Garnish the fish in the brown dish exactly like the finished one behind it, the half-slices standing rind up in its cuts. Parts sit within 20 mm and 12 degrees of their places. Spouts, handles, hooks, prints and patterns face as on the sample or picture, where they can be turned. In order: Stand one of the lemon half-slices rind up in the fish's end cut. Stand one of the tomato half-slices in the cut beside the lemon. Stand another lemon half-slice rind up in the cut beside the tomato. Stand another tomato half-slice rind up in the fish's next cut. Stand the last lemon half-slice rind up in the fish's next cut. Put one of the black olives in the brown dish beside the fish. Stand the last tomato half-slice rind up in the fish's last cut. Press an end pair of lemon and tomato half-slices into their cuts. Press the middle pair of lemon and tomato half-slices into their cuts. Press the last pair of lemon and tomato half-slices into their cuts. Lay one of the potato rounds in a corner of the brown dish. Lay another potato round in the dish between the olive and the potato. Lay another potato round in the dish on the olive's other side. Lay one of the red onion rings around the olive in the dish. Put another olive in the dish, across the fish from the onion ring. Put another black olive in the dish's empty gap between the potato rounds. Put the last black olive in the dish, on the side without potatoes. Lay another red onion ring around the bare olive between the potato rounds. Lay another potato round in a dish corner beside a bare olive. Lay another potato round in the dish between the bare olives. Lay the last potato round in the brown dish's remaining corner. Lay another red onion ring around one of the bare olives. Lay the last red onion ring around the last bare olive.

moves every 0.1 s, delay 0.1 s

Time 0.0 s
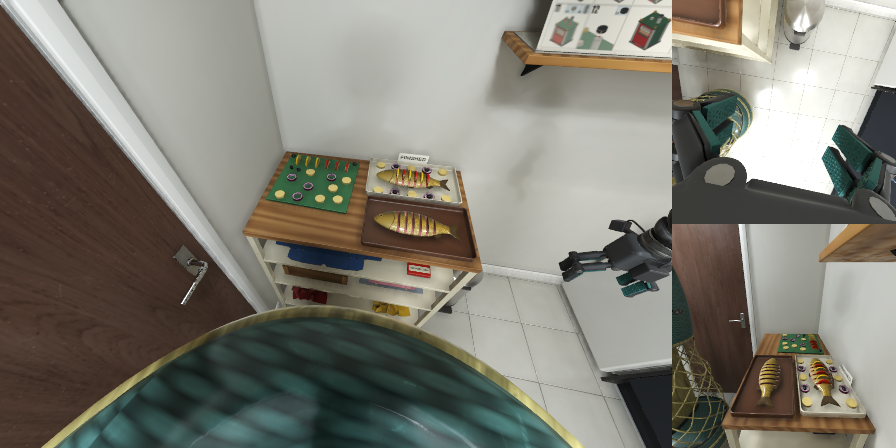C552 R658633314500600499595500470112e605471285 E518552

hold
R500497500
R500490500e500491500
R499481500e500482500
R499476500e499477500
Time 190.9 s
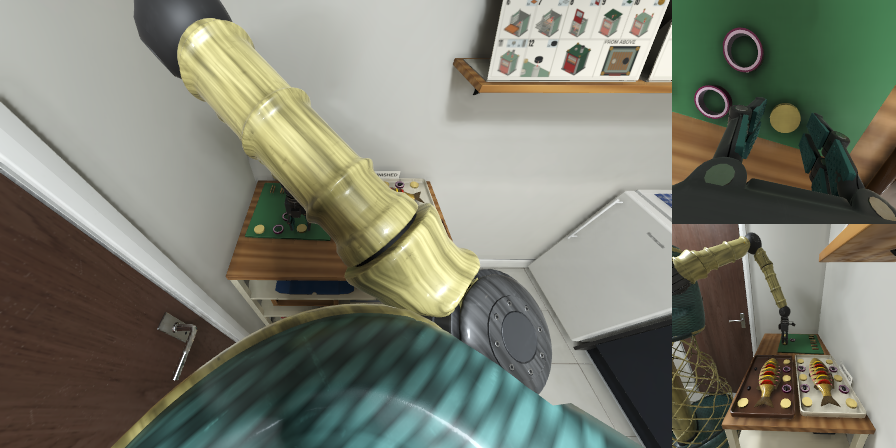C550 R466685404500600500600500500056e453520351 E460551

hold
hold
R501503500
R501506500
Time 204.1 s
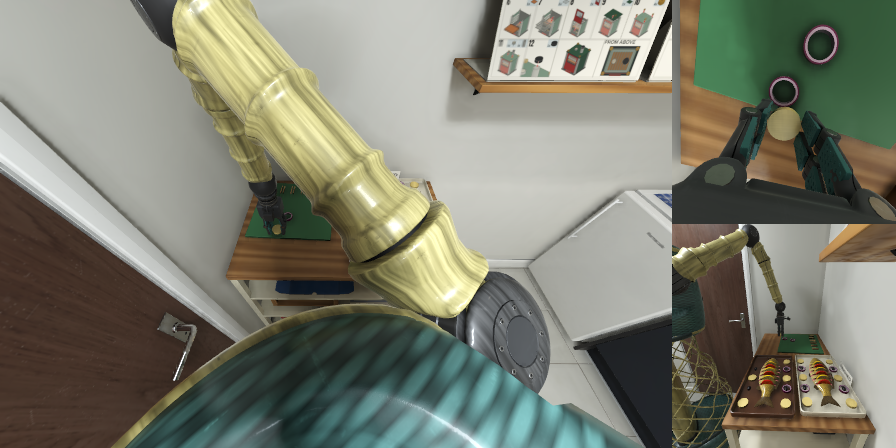C550 R447680394500600500600500500041e459510350 E460551

R551500481
R550500481
R550500481
R551500481
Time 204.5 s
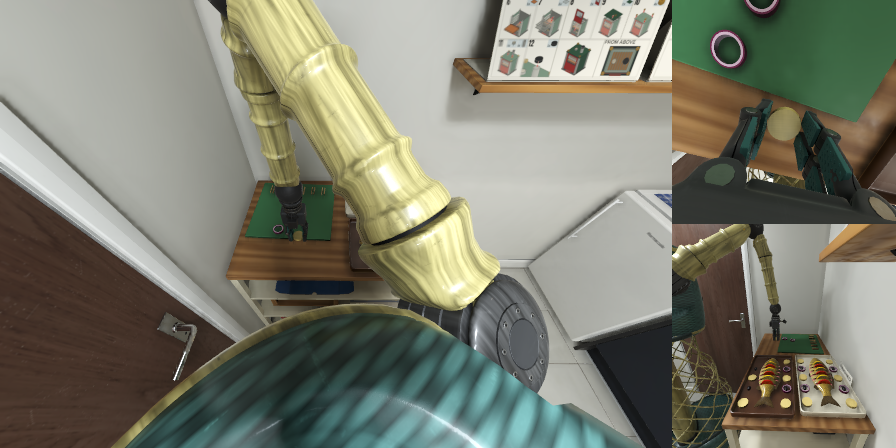C550 R471680385500600500600500500041e480503363 E460550

R551500481
R550500481
R550500481
R550500481
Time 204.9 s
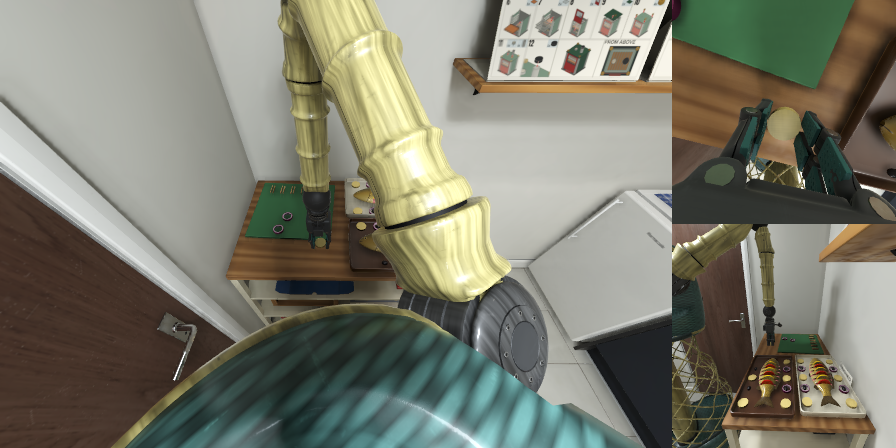C550 R493680376500600500600500500041e501501373 E460551

R551500481
R550501481
R548501482
R545503483
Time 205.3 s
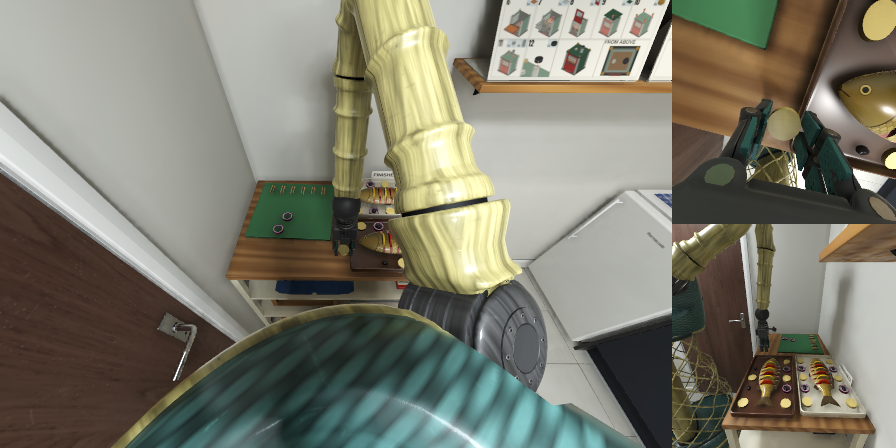C550 R515680369499600500600501500041e524502380 E460551

R536506486
R525508490e528511509
R513507494e515510507
R505506498
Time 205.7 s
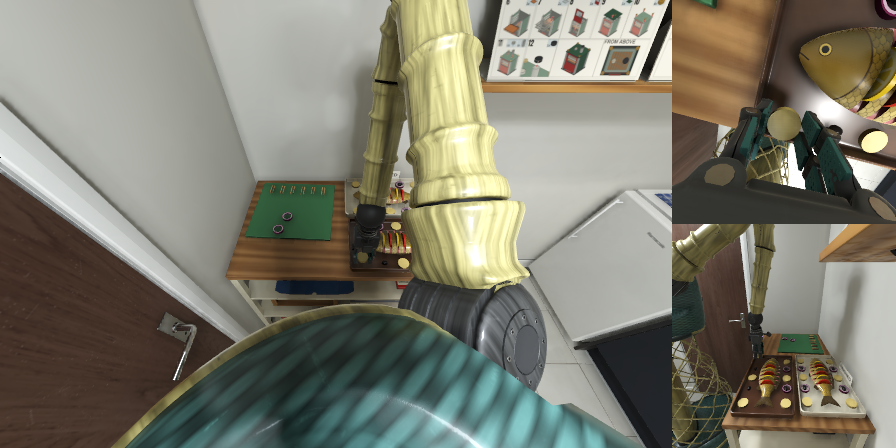C550 R529683363499600500600501500041e537507384 E460551

R500504500
R499503499
hold
hold
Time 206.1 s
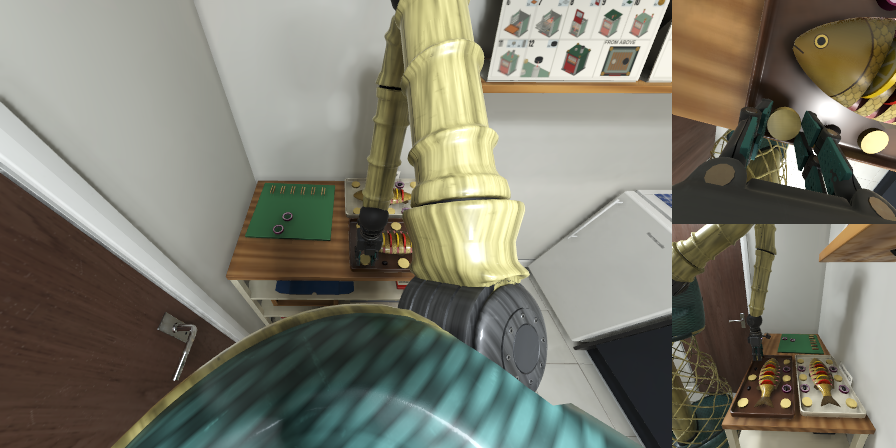C550 R530685363500600500600500500041e537509386 E460551

hold
hold
R500504500
R501508501
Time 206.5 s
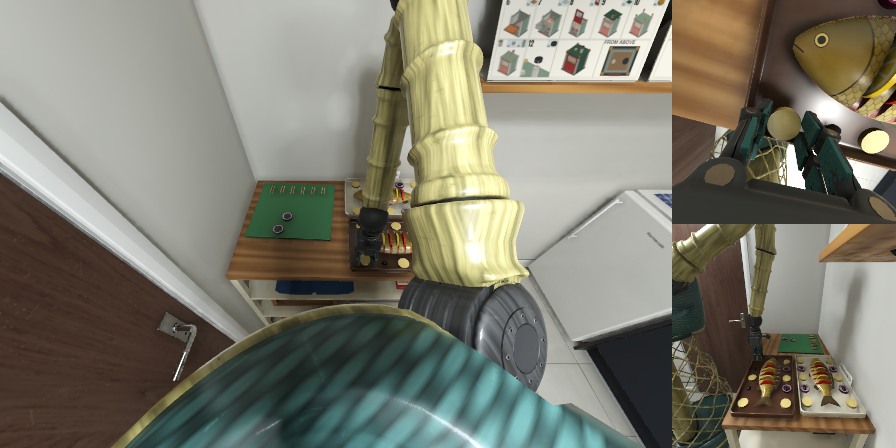C550 R530685363500600500600500500041e537509386 E460550

R501512501
R500514501
R500512500
R499507499
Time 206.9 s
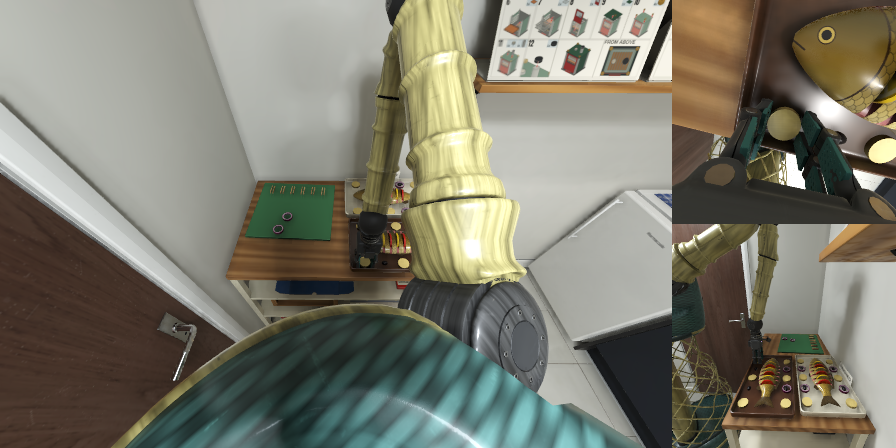C551 R530691364500600500600500500041e538515389 E460551

R500503499
hold
hold
hold
R500500499500500500515
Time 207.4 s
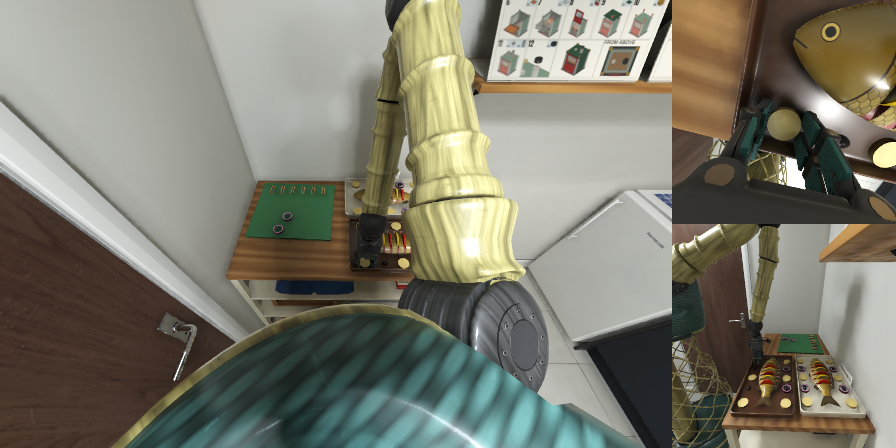C550 R530692364500600500600500500041e538516390 E460551

hold
hold
hold
hold
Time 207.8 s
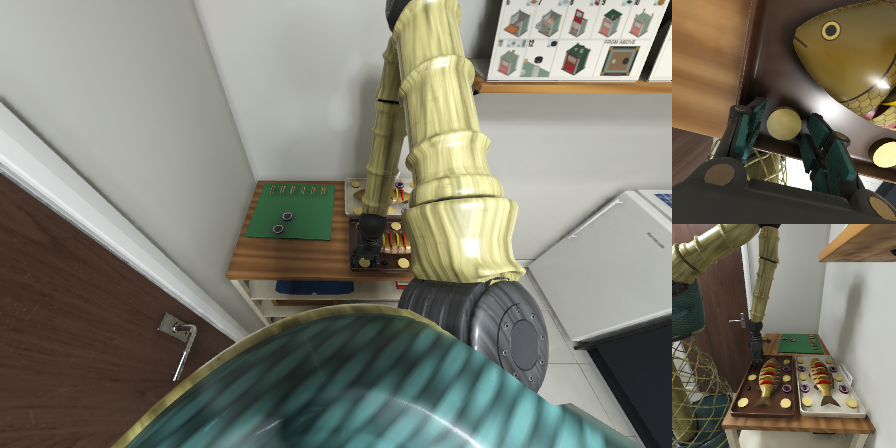C550 R530692363500600500600500500056e538517390 E460551

hold
R499492500
R499484501
R494473503
R486467508
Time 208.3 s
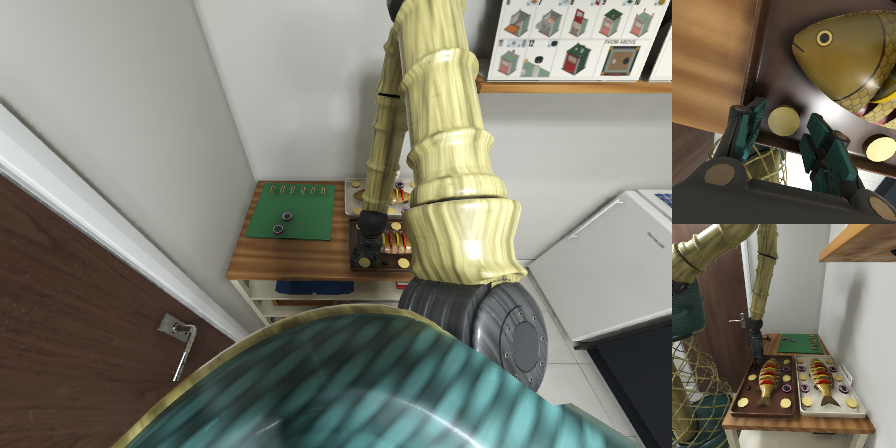C551 R529685364500600500600500500056e537509385 E460551

R473473518
R462484526
R456494531
R455498532
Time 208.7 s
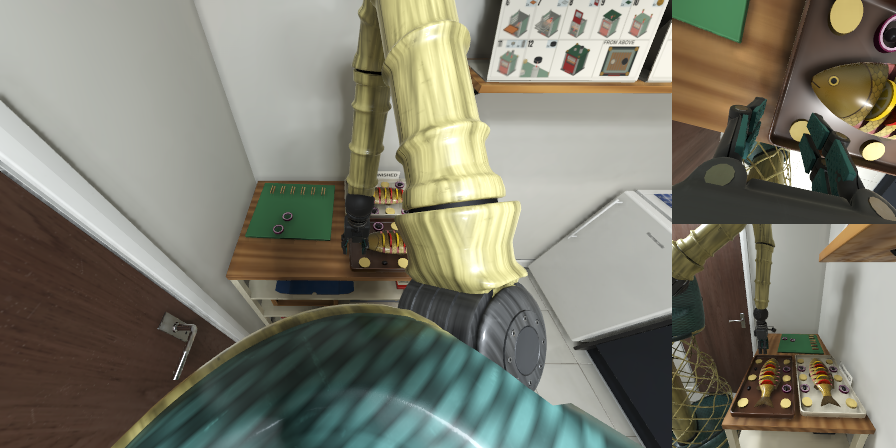C550 R517677373500600500600500500056e524500379 E460551

R456499531
R456499531
R456499530
R455499531
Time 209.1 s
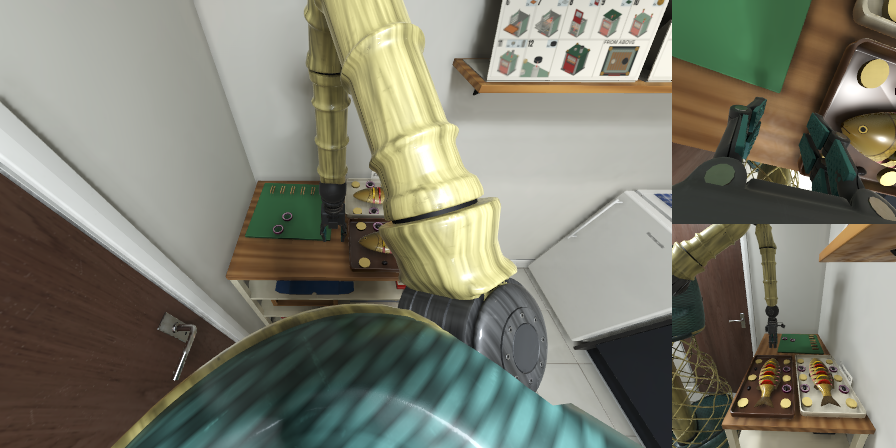C550 R495677388500600500600500500056e498500371 E460551

R456500532
R456500531
R456499531
R456499531
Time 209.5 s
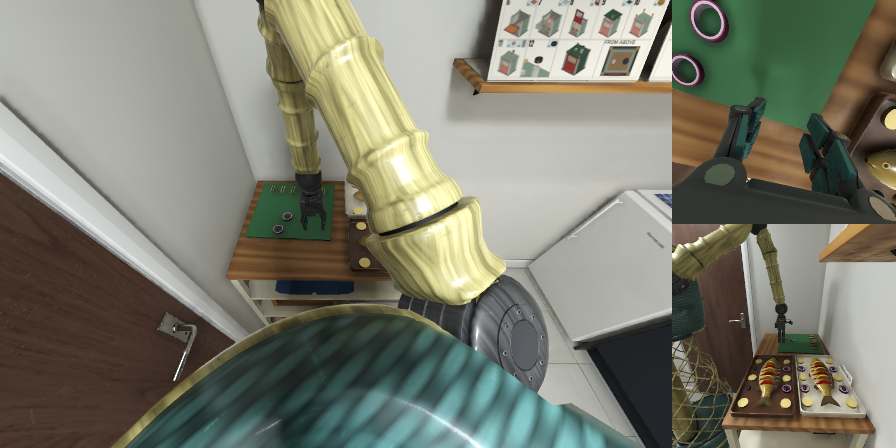C550 R479677400501600499600499500056e485503366 E460550

R456499531e467516488
R457501531e469518490
R458504530e473522494
R461508528e478524498
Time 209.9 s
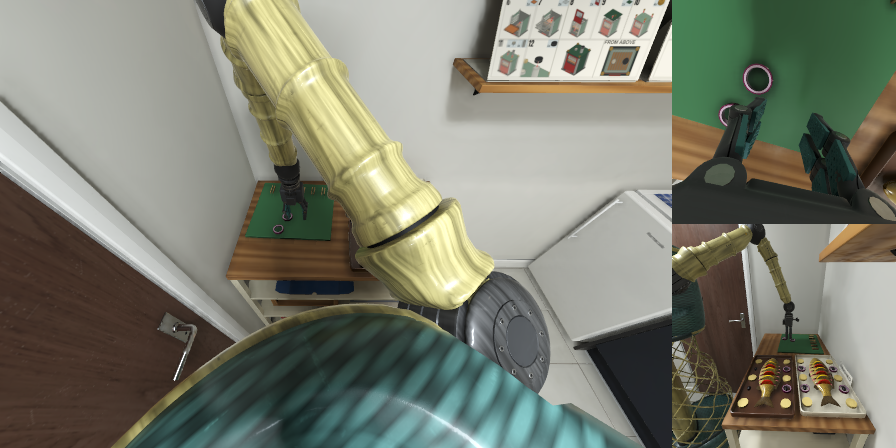C550 R458678415501600499600499500056e467513360 E460550

R472514520e484524502
R483517512e491521505
R493514505e496514505
R498509501e499508504
